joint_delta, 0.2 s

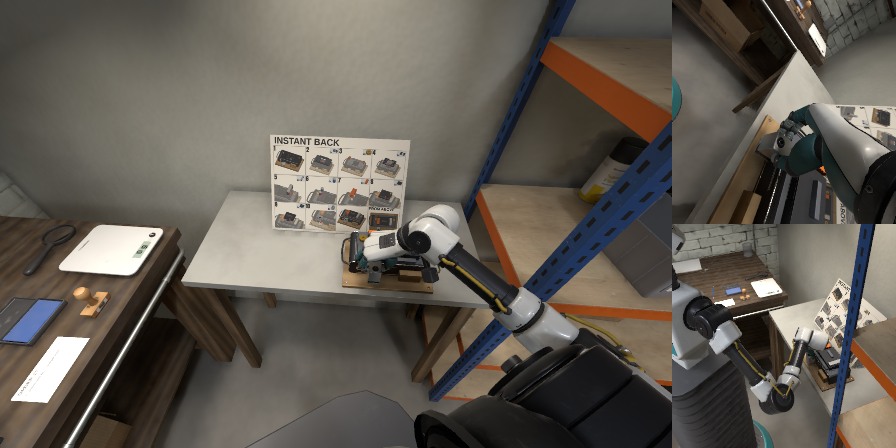R joints -6 47 117 65 -67 -45, 405 -317 933, 18 -8 -98, 50 87 2, 27, tips 16 26 124, 24 68 125, 6 68 125, -10 43 56, -22 42 51. Torso joints 433. Base. Head -26 46. Camera 64 -40 1537, 63 -30 -72, -44 -90 0

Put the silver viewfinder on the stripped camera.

R503496499498497499485t502521494i499491498m500490497r500500500l500500500 B500500500
